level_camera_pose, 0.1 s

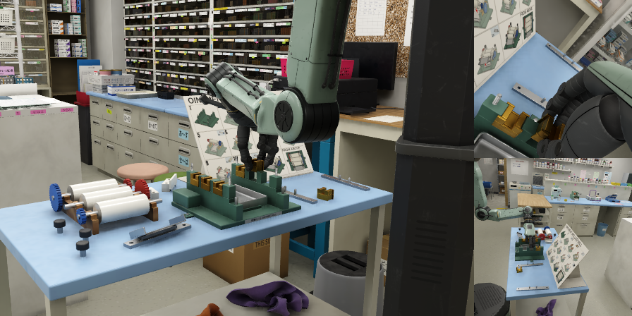R 55 312 1317, 1 100 3, 80 -3 60, 22, tips 19 36 148, 31 77 150, 8 78 150, -14 51 67. Base. Camera 420, 0 22 98, 100 -2 0
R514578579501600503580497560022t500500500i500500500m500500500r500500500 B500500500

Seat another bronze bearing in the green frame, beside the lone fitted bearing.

R514581579501600503580498560008t501514496i499493498m500493498
